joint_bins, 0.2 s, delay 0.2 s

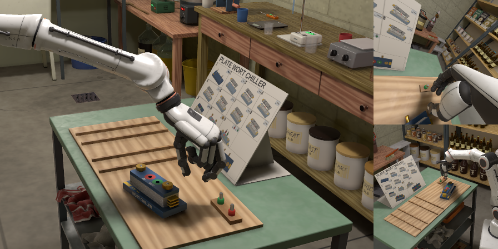R joints 40 23 87 -30 43 19, 580 -468 122, -3 3 -100, 51 -86 -4, 33, tips 21 39 177, 33 93 178, 9 94 178, -14 57 93, -30 55 85. Torso joints 459. Base. Camera -363 -1322 806, 66 63 -40, 70 -72 3

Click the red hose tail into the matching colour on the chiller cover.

139 144 107 174 137 50 61 128 128 128 128 128 128 128 128 128 128 128 128 128 128 128 128 128 128 128
